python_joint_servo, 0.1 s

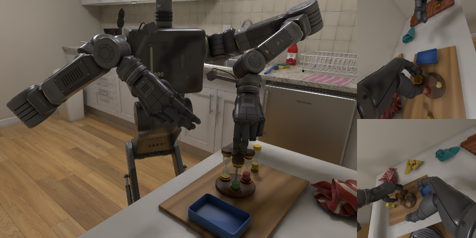R joints 61 44 -42 118 -105 73 -95, 450 -59 254, -19 78 -60, 96 1 -29, 84, tips 15 -3 125, 24 96 125, 6 97 125, -10 40 66, -21 39 59. L joints 119 36 -124 117 64 -44 68, 466 87 147, -1 0 -100, -89 45 1, 33, tips 15 -23 124, 24 -70 126, 6 -71 125, -10 -41 63, -22 -40 58. Torso joints 277. Base. Camera 1035 -265 463, -89 28 -35, 30 95 0
right.servo_j([1.057, 0.762, -0.725, 2.059, -1.836, 1.269, -1.660])
right.gripper.move(0.084)
right.move_thumb(0.015, -0.003, 0.125)
right.move_index(0.024, 0.096, 0.125)
right.move_middle(0.006, 0.097, 0.125)
right.move_ring(-0.010, 0.040, 0.066)
right.move_little(-0.021, 0.039, 0.059)
left.servo_j([2.079, 0.631, -2.166, 2.043, 1.125, -0.772, 1.182])
left.gripper.move(0.033)
left.move_thumb(0.015, -0.023, 0.124)
left.move_index(0.024, -0.070, 0.126)
left.move_middle(0.006, -0.071, 0.125)
left.move_ring(-0.010, -0.041, 0.063)
left.move_little(-0.022, -0.040, 0.058)
torso.move(0.277)
base.move(0.000, 0.000, 0.000)

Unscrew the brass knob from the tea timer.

right.servo_j([1.059, 0.761, -0.726, 2.059, -1.835, 1.269, -1.659])
right.move_thumb(0.015, -0.002, 0.124)
right.move_middle(0.006, 0.096, 0.125)
right.move_ring(-0.011, 0.040, 0.066)
left.servo_j([2.095, 0.663, -2.208, 1.967, 1.407, -0.567, 0.649])
left.move_ring(-0.010, -0.041, 0.064)
left.move_little(-0.021, -0.040, 0.059)
